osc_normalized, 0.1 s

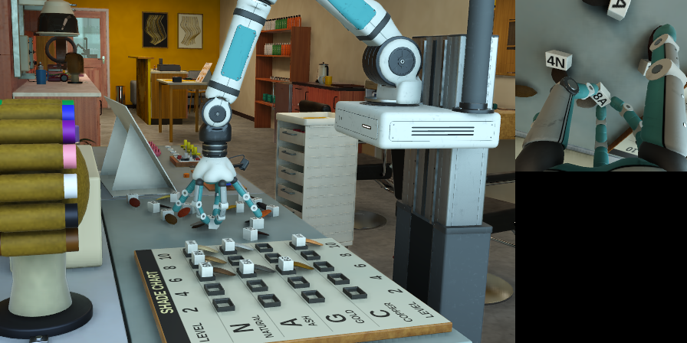R 493 3 47, 0 0 -100, 34 94 0, 28, tips 0 -21 145, 103 -33 138, 13 18 146, -13 18 146, -103 -34 137. Base. Camera 684 1479 433, -19 -96 -18, -98 19 2

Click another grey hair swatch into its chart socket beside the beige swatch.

[-0.002, 0.045, 0.065, -0.001, -0.001, -0.117, 0.83, 0.000, 0.000, 0.000, 0.000, 0.000, 0.000, 0.000, 0.000, 0.000, 0.000, 0.000, 0.000, 0.011, 0.004, 0.009, 0.000, 0.000, 0.000]
